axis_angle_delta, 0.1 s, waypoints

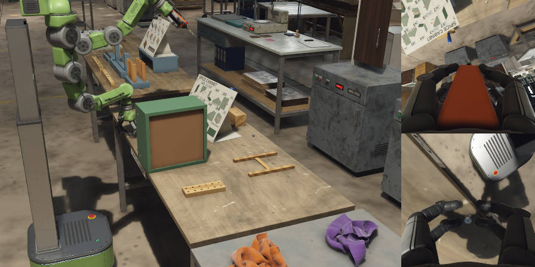R 379 17 7, 0 0 -100, -79 61 0, 25, tips 19 -20 131, 18 20 130, -18 19 131, -18 -20 131. L 752 198 576, 72 0 -70, 24 94 24, 34, tips 19 26 146, 18 -24 146, -18 -25 146, -18 26 146. Base. Camera -23 -2312 988, 31 87 -39, 94 -34 0

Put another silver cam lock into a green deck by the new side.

right position: 0.1 0.1 -0.1; gripper: 2.3; thumb: 0.0 0.3 0.0; index: 0.0 -0.2 0.0; middle: 0.0 -0.2 0.0; ring: 0.0 0.2 0.0
left position: -0.1 -0.1 0.1; rotation: 0.79 0.61 0.04 0.1; gripper: 1.9; thumb: 0.0 -3.2 -1.4; index: 0.2 4.3 -2.4; middle: 0.2 4.3 -2.3; ring: 0.2 -4.4 -2.4
base: 0.0 0.0 0.0
